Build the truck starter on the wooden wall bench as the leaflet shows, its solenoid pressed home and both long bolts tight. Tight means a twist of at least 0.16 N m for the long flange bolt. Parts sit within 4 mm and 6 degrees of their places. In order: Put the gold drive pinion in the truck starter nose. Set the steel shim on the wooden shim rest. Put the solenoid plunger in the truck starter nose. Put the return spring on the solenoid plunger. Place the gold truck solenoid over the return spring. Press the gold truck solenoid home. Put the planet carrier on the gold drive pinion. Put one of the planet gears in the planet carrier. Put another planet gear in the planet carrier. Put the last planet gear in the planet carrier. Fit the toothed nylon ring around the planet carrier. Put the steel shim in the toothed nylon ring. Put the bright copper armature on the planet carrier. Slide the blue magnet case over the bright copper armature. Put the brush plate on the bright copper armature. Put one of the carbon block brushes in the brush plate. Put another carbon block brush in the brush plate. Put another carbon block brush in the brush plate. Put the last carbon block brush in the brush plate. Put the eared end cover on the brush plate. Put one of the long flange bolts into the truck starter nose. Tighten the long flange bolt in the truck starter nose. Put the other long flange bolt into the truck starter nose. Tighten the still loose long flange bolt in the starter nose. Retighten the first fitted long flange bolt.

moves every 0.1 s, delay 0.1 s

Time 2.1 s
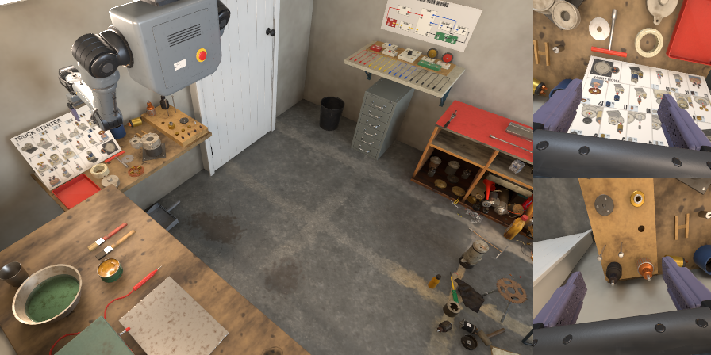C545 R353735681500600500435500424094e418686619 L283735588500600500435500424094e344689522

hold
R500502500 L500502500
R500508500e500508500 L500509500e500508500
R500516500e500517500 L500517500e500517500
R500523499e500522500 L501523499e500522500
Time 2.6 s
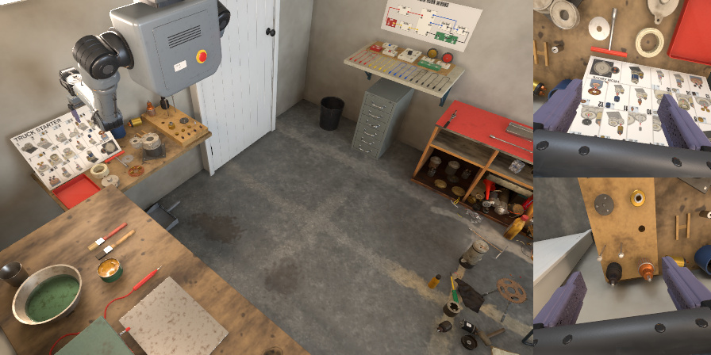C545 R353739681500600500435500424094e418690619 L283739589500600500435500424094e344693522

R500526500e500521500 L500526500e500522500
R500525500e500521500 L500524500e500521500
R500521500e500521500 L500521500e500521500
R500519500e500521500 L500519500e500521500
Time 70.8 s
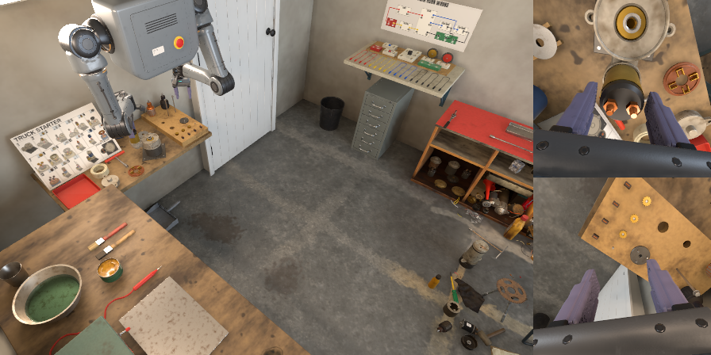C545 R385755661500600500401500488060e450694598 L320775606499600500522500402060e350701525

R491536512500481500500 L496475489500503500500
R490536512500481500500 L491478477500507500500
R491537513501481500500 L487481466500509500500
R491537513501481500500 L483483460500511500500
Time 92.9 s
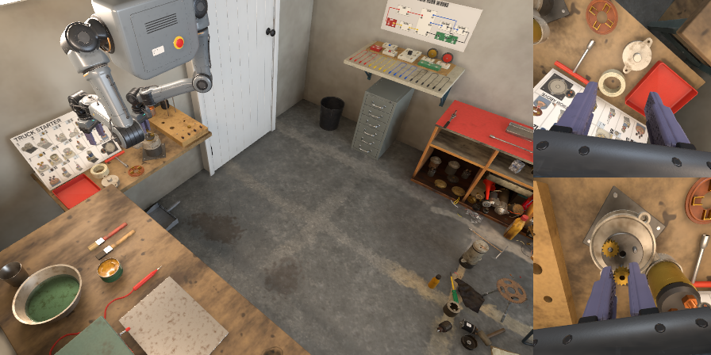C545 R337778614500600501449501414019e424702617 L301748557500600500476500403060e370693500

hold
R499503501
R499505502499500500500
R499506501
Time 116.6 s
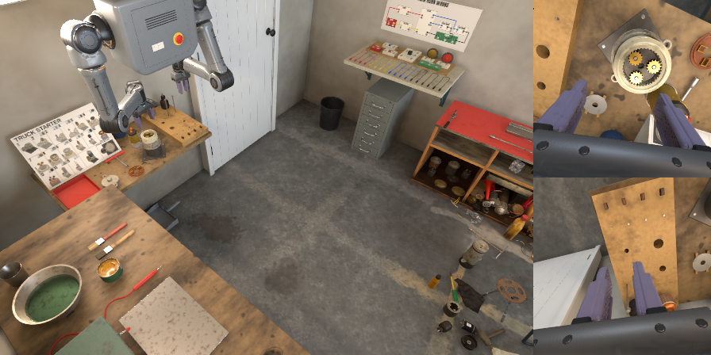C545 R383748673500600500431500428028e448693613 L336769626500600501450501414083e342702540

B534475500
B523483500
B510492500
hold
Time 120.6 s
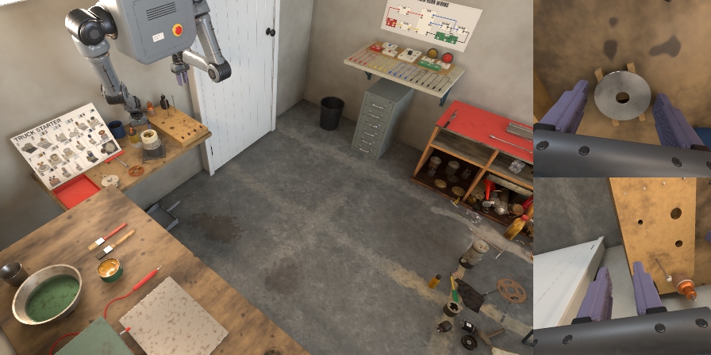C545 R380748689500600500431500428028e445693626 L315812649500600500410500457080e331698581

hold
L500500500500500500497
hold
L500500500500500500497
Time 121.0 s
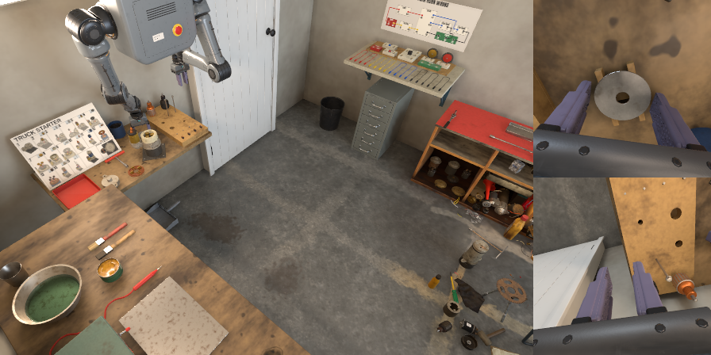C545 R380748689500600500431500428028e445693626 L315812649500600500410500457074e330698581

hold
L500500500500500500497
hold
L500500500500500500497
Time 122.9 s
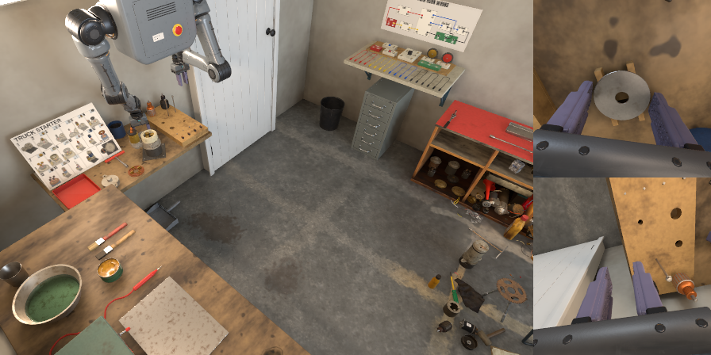C545 R380748689500600500431500428028e445693626 L315812648500600500411500454071e331699581

L500500501500496500500
hold
hold
L500500500501500500497
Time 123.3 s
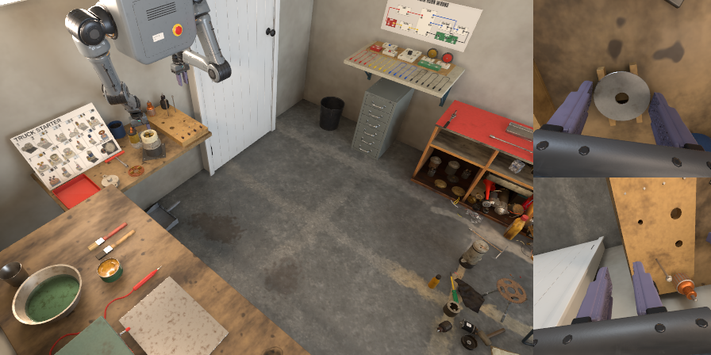C545 R380748689500600500431500428028e445693626 L315812648500600500414500449071e332698581

hold
hold
hold
L500500500499500500497
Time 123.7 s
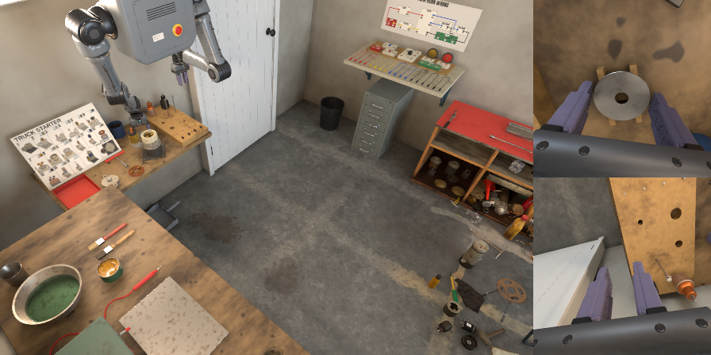C545 R380748689500600500431500428028e445693626 L315812648500600501414500449069e332699581

hold
L500500500500500500497
hold
hold
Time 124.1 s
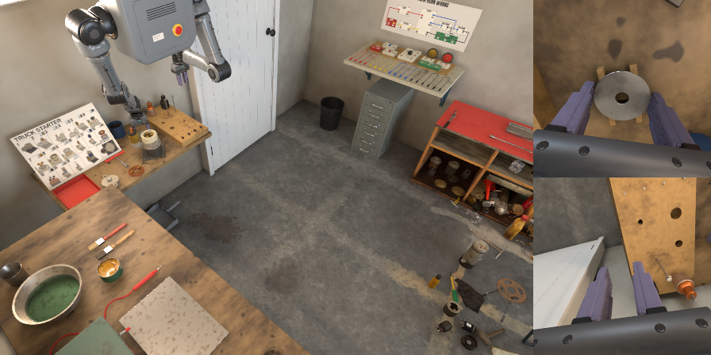C545 R380748689500600500431500428028e445693626 L315812648500600500414500449067e332699581

hold
L500491500
L500481500
L500476499
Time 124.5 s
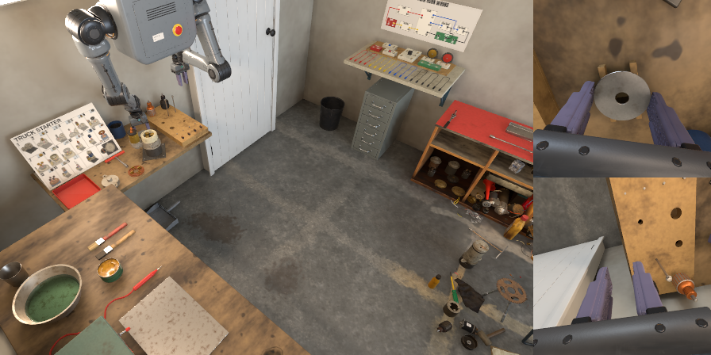C545 R380748689500600500431500428028e445693626 L315807648500600500414500449067e333700577

L501473499
L502466497
L506460492500502500500
L513464480500505500500
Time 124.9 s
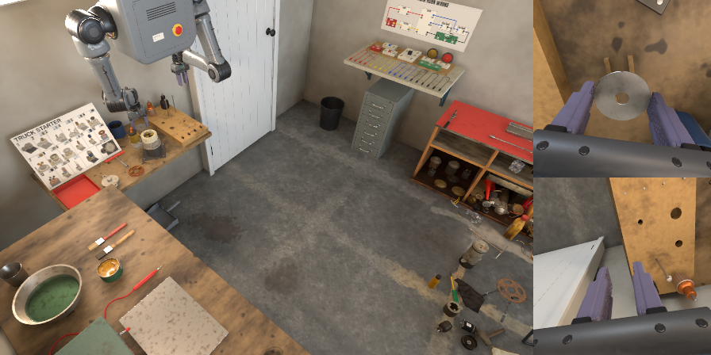C545 R380748689500600500431500428028e445693626 L316795647500600500414500449067e335701569

L520470470500507500500
L523474464500507500500
L524475463500507500500
L524475463499508500500
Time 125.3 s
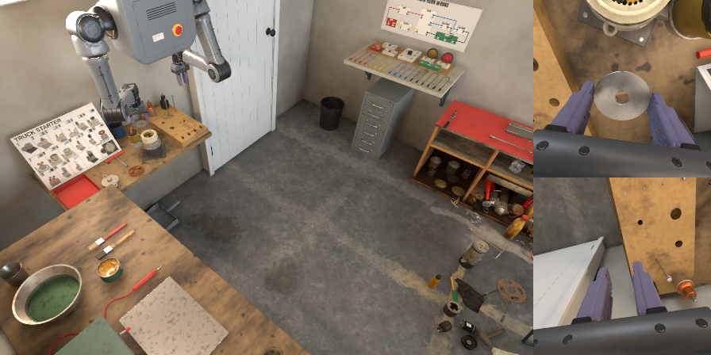C545 R380748689500600500431500428028e444693626 L326780632500600501409500459067e339701545

L524476463499508500500
L524478462500508499500
L524482463500508499500
L519498471500507500500
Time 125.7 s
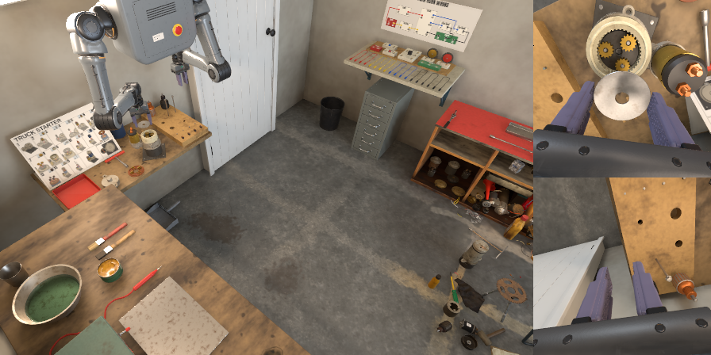C545 R380748689500600500431500428028e444693626 L336770616500600501404501471067e338696527

L512514482500504500500
L506518491
L503515497
L501509500500501500500
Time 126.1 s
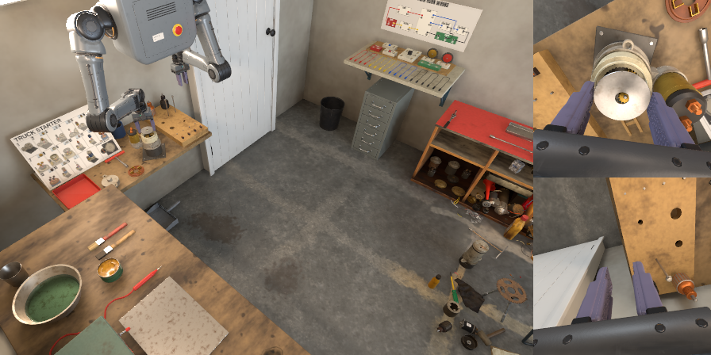C545 R380748689500600500431500428028e445693626 L340775611500600501403501474067e336695523

L500505501
L500503500
L500501500
hold
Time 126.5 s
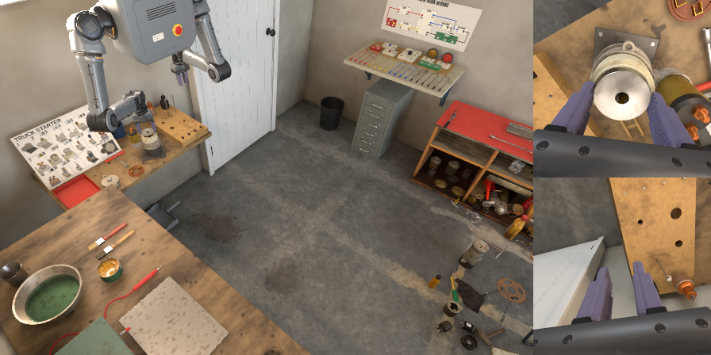C545 R380748689500600500431500428028e445693626 L340778611500600501403500475067e336695524

hold
L500502500499499500500
L500505500
L500506501
L500504500
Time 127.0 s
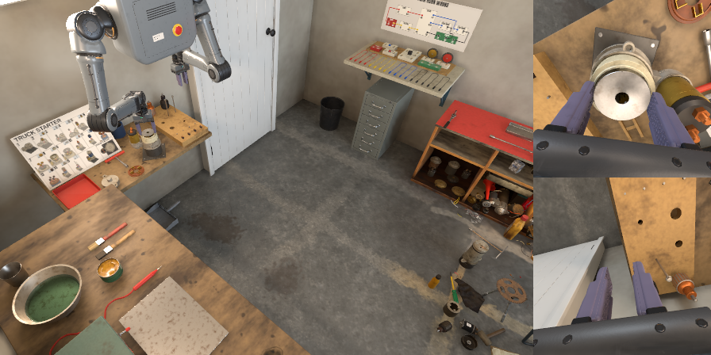C545 R380748689500600500431500428028e445693626 L340779611500600500403500474067e336695525

L500502500
hold
L500500500
hold
L500500500499500500509
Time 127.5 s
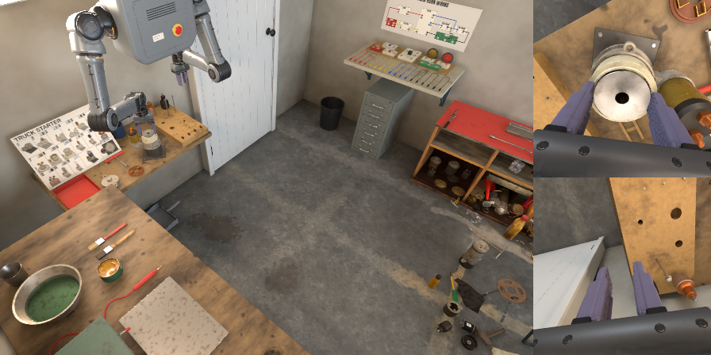C545 R380748689500600500431500428028e445693626 L340780611500600500403500474067e336695525

hold
hold
hold
hold
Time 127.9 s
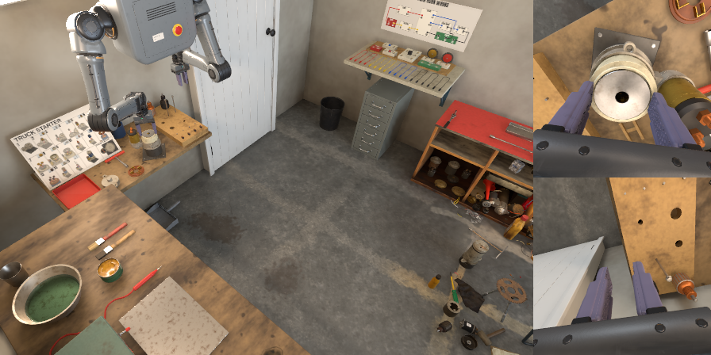C545 R380748689500600500431500428028e445693626 L340780611500600499403500474076e336696526

hold
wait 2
R485507501500500500515 L500494500
R468514501500499500500 L500488500
R457518502 L499484500
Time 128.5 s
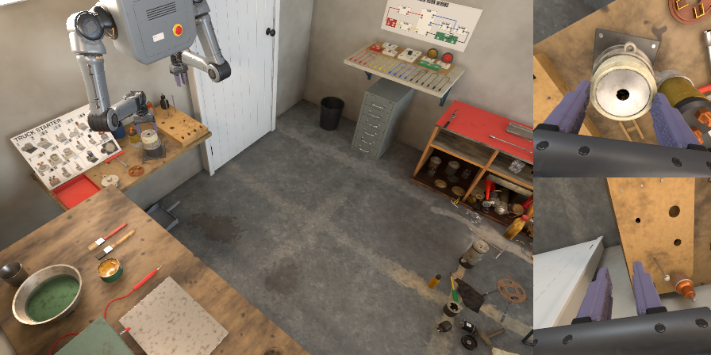C545 R373751689500600500431500427029e442695631 L340777611500600499403500474076e336695525

R455519502500499500500 L498481499
R453520502500499500500 L491476496500497500500
R453520502500499500500 L482473492500493500500
R453520502499499500500 L471476486500489500500
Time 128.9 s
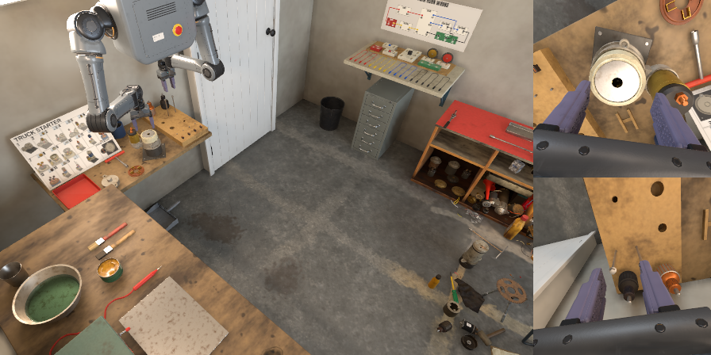C545 R355759690501600500432500427043e434699642 L337769610500600499404500471076e336694523

R453520502499499500500 L463480482500486500500
R453520502500498500500 L459482480500484501500
R455520502 L458482480500484501500
R460517502 L457482480500484500500
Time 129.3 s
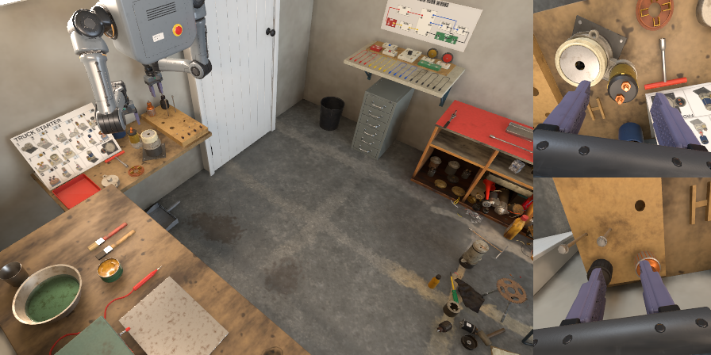C545 R332769691501600499434500425043e412702653 L318758601500600500414500449076e353690518

R467513502 L458483480500484500500
R477509501500499501500 L459483481500484501500
R486506500 L459483482499485501500
R492504500 L467486485499488501500
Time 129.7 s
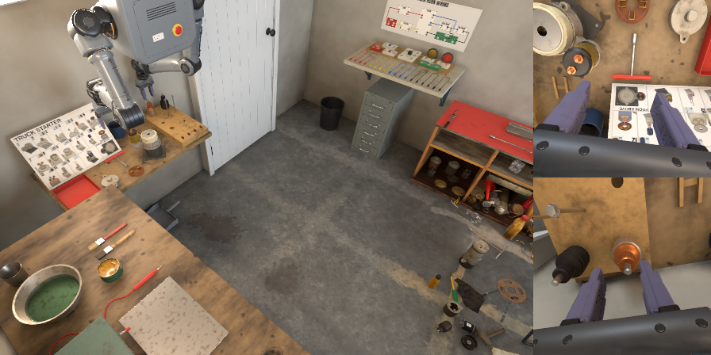C545 R321774691501600499435500424043e402700656 L300751591500600500429500430076e366691529

R495502501 L475489489500491501500
R498501500 L486494494500495500500
L495498499500498500500
hold
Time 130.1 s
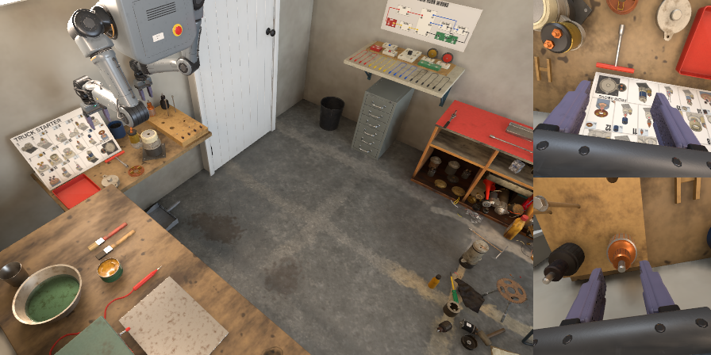C545 R320774692501600499435500424043e400700656 L294748588500600500435500424076e366693534

hold
hold
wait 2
R501500500
hold
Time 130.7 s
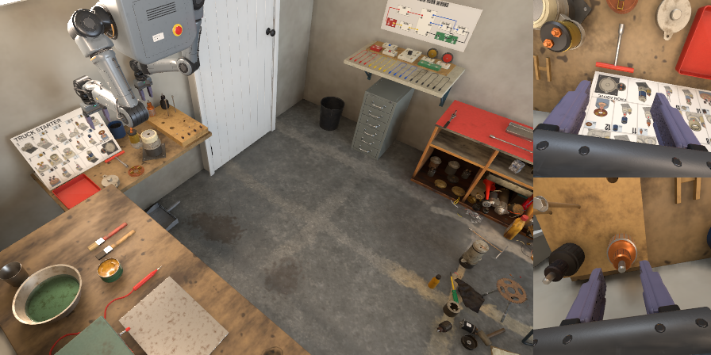C545 R320774692501600499435500424043e400700656 L294748588500600500435500424076e366693534

hold
hold
R500510500
R500521500501499500500
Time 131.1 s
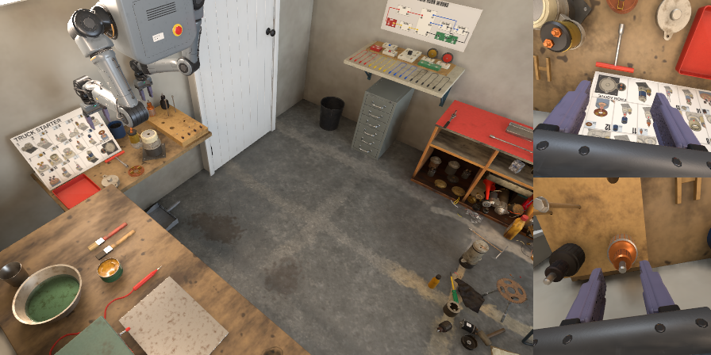C545 R320776692501600499435500424043e400700656 L294748588500600500435500424076e366693534

R500525499
R500524500
R499519500
R499513500
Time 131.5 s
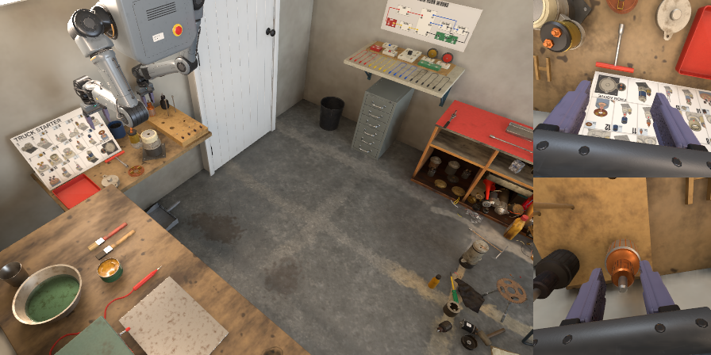C545 R320786692501600500435501424043e398699657 L294748588500600500435500424076e366693534

R500507500
hold
hold
R500500500500500500460
R500500500500500500460
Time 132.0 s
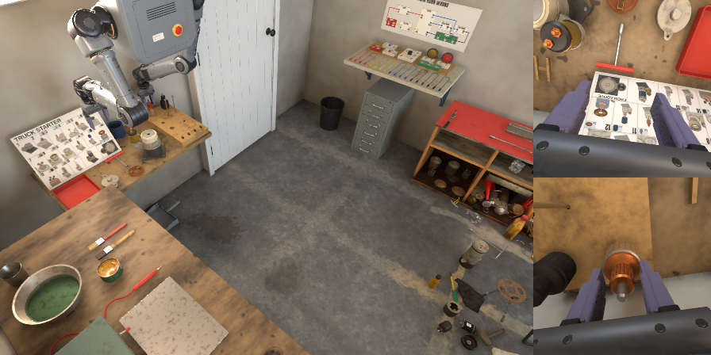C545 R320788692501600500435500424043e396699658 L294748588500600500435500424076e366693534

R500500500500500500460
R500499500500500500460
hold
hold
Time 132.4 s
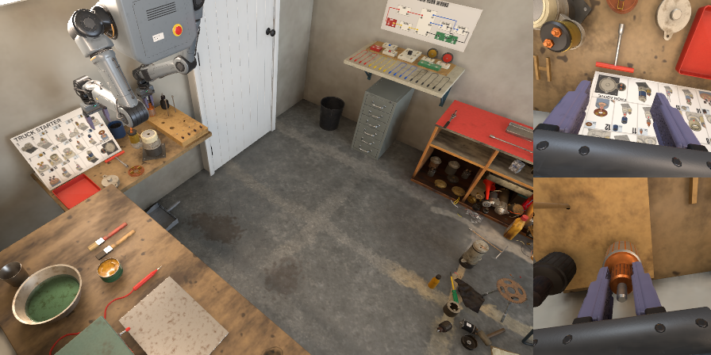C545 R320788692501600500435500424026e396699658 L294748588500600500435500424076e366693534

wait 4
R500489500
R500479499
R500473493500498501500
R503472484500496500500 L500500501
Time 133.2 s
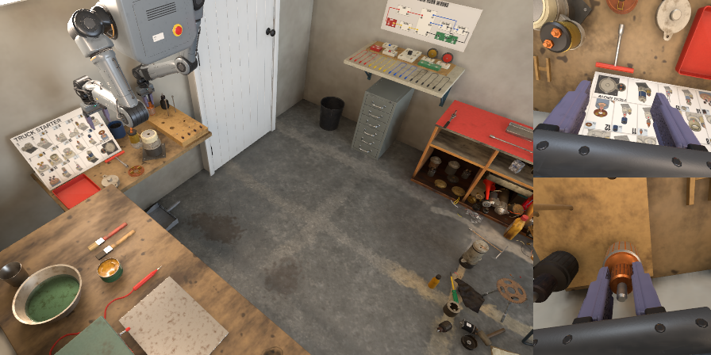C545 R320784691501600500435501424026e398700657 L294748588500600500435500424076e366693534

R507475469500493500500
R509478458500489500500
R511480451500488500500
R511480450500488500500
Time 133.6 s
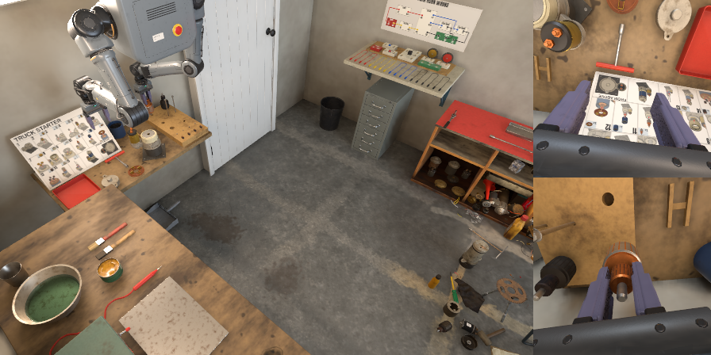C545 R324773676501600500446501416026e411702652 L294748588500600500435500424076e366693534

R512480450500487500500
R512480451500487500500
R511480451500488500500
R510479451500488500500
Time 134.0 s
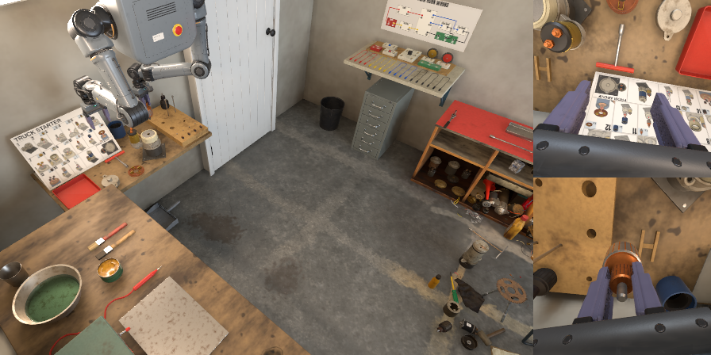C545 R329766656501600501461501408026e418702652 L294748588500600500435500424076e366693534

R511480451499487500500
R512480451499487500500
R511480450500488500500
R510480451500488500500
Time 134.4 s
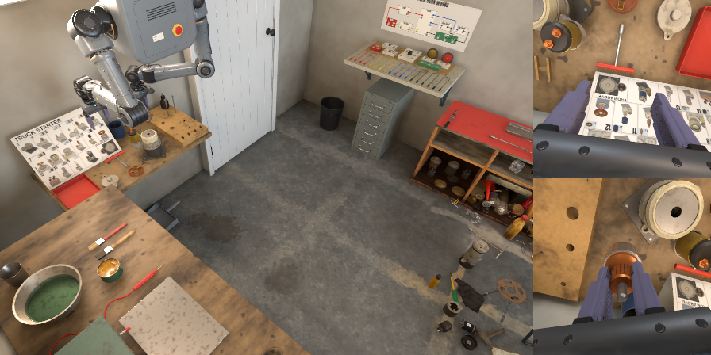C545 R335757631501600500482500402026e422702654 L294748588500600500435500424076e366693534

R509481456500489500500
R508484462500491500500
R505494475500493500500
R502502487500496501500
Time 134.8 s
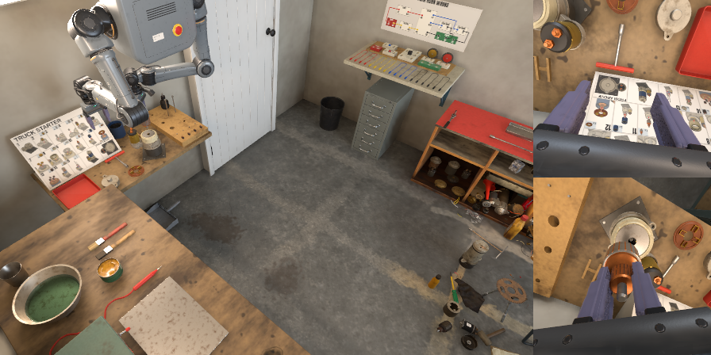C545 R339751615501600501496501400026e419702655 L294748588500600500435500424076e366693534

R500504495
R499503499500500500500
R499500500
hold
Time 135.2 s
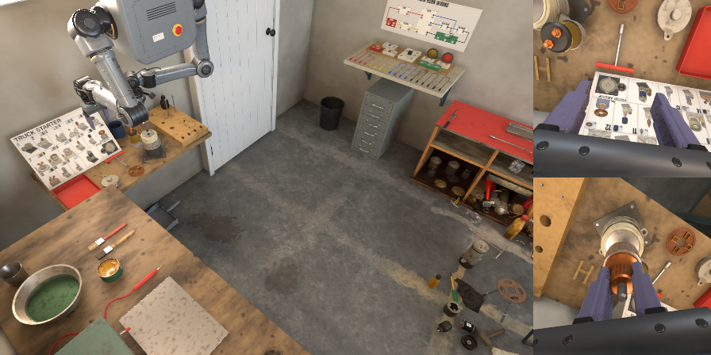C545 R340754611501600501500501400026e419702654 L294748588500600500435500424076e366693534

hold
hold
hold
R499501500500500499500
R499505501500501499500
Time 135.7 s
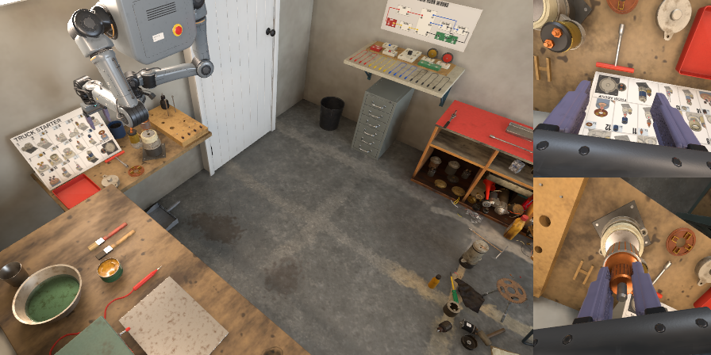C545 R340753611501600500500500400026e419702654 L294748588500600500435500424076e366693534

R499506500500501499500
R499505501
R499507500
R500510500
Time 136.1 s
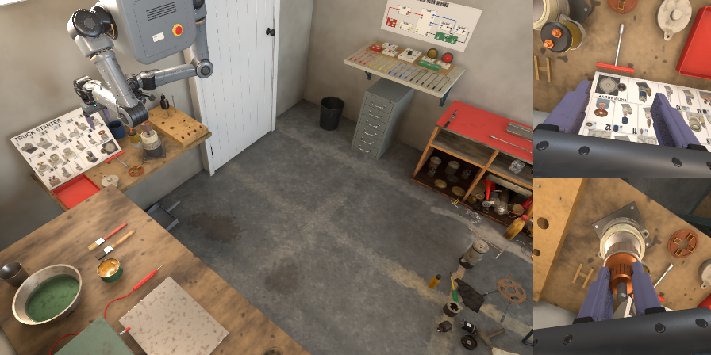C545 R340757611502600500499500400026e419702653 L294748588500600500435500424076e366693534

R500510500
R500507500
R499502500
hold
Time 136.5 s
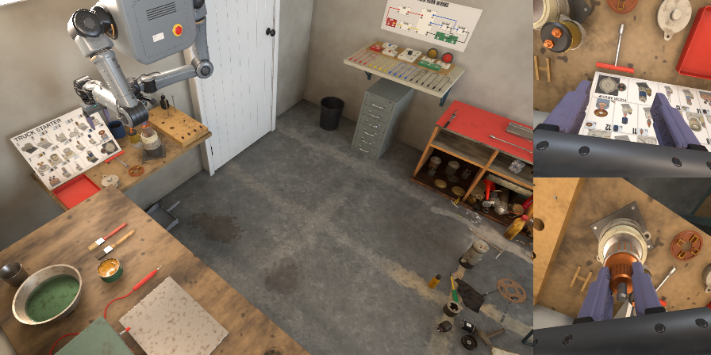C545 R340762611502600501499501400026e419702652 L294748589500600500435500424076e366693534

hold
hold
R500501500500500501510
R500501500500500500508
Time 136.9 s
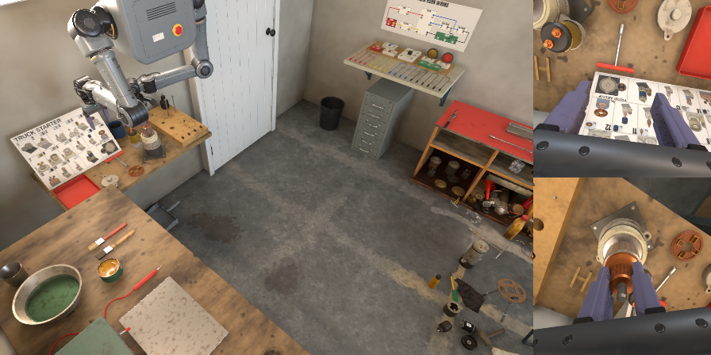C545 R340762611502600501499501400026e419702652 L294748589500600500435500424076e366693534

R500501500500500500500
hold
hold
hold
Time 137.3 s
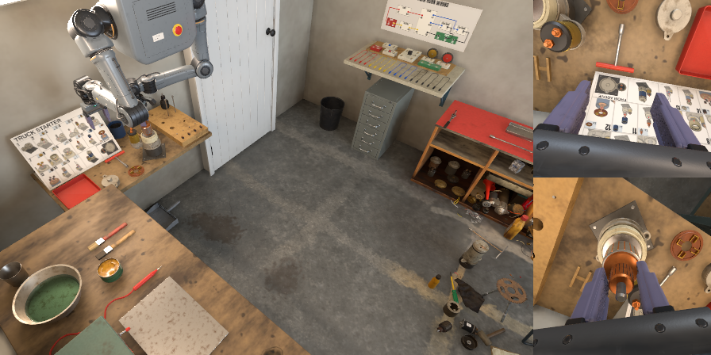C545 R340762611502600501499501400034e419702652 L294748588500600500435500424076e366693534

hold
hold
hold
hold
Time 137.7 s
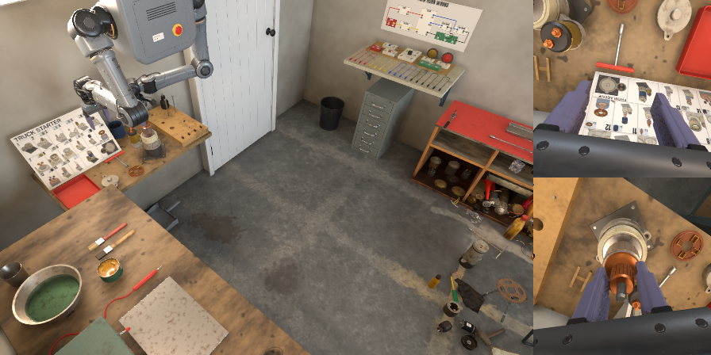C545 R340762611502600501499501400034e419702652 L294748589500600500435500424076e366693534

hold
hold
R499487500 L495498518501500501519
R499473500 L490496537502500502500
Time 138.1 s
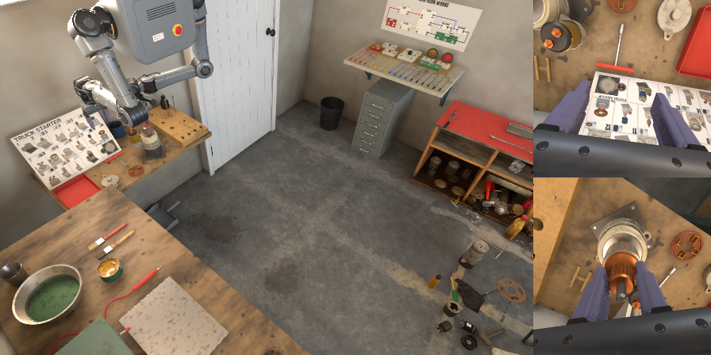C545 R340760611502600500499500400034e419702653 L293748591499600500435500424076e363694534

R498468501 L485495548502500503500
R501470503500501500500 L485495551502500503500
R508478515500506500500 L485494553503500503500
R516487530500511500500 L485494554503500503500
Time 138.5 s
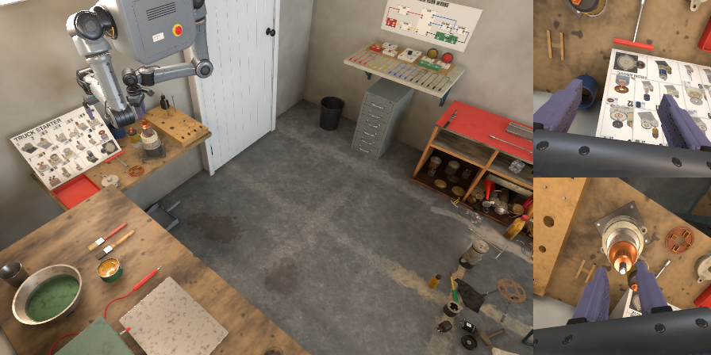C545 R341748614502600500495500400034e420702655 L286745613495600503435499424094e346700542

R522495541500515500500 L486494554503500503500
R524499546500518500500 L486494553503500503500
R525501548500519500500 L486497554504501503500
R525502548501519500500 L486503552504501503500
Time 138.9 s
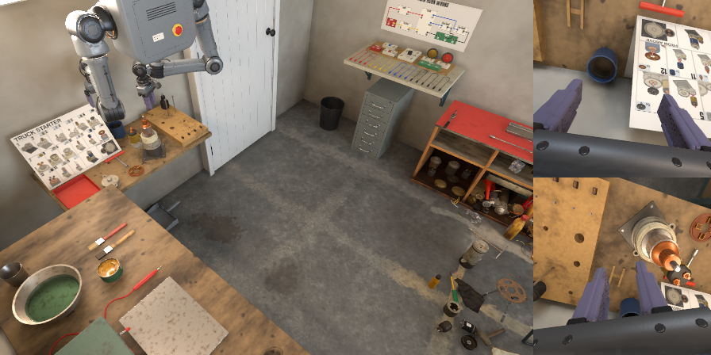C545 R351746633501600499469500405034e436699661 L280743637490599508435499424094e332702556

R525502548501518500500 L488519543502500502500
R525501548501518500500 L491535531502500502500
R525501547500519500500 L496547516
R525502547500519501500 L500554504
